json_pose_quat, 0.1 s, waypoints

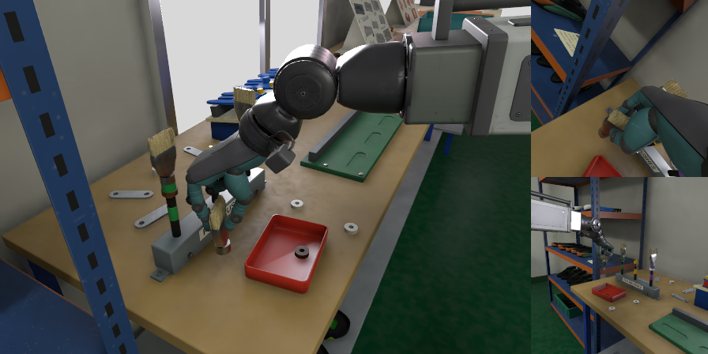R 643 202 147, 0 0 -100, 95 31 0, 11, tips 15 35 121, 23 60 122, 6 61 122, -8 28 65, -16 31 56. Camera 382 533 480, 42 -74 -53, -87 -49 0
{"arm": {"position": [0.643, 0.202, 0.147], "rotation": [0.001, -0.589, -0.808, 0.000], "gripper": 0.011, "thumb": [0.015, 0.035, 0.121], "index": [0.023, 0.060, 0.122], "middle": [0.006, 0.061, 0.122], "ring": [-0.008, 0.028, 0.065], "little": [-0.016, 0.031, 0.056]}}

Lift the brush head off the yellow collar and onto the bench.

{"arm": {"position": [0.643, 0.205, 0.074], "rotation": [0.003, -0.684, -0.729, -0.001], "gripper": 0.000, "thumb": [0.017, 0.053, 0.114], "index": [0.022, 0.053, 0.120], "middle": [0.006, 0.053, 0.119], "ring": [-0.008, 0.029, 0.064], "little": [-0.016, 0.031, 0.058]}}
